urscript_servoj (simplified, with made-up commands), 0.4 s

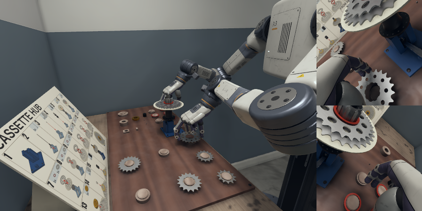R joints 30 33 -41 111 31 -74 23, 534 -116 904, 1 1 -100, 90 43 2, 54, tips 15 12 125, 24 82 126, 7 82 126, -10 41 66, -21 39 60. L joints 53 35 -89 120 17 -95 100, 450 100 863, 1 0 -100, -97 -26 -1, 82, tips 14 2 125, 24 -95 126, 7 -95 125, -10 -43 56, -22 -41 51. Torso joints 755. Base. Camera 488 693 1210, 13 -93 -34, -99 -13 -5
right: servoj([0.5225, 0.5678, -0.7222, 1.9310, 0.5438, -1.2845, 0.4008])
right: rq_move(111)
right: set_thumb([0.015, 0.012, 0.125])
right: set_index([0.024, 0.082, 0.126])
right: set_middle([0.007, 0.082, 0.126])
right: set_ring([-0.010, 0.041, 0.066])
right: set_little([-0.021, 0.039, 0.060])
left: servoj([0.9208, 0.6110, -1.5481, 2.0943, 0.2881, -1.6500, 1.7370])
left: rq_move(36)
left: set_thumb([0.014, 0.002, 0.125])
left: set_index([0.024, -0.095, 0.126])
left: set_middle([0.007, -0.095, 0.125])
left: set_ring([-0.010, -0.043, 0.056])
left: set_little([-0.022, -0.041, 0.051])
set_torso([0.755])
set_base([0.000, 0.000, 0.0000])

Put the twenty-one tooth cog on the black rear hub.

right: servoj([0.5204, 0.5679, -0.7227, 1.9298, 0.5423, -1.2815, 0.4005])
right: set_thumb([0.015, 0.013, 0.125])
right: set_little([-0.021, 0.040, 0.059])
left: servoj([0.9949, 0.6282, -1.5190, 2.1757, 0.3695, -1.7042, 1.6954])
left: rq_move(76)
left: set_thumb([0.015, -0.014, 0.127])
left: set_index([0.023, -0.088, 0.127])
left: set_middle([0.007, -0.086, 0.125])
left: set_little([-0.021, -0.041, 0.051])
set_torso([0.756])
set_base([0.000, 0.000, -0.0001])
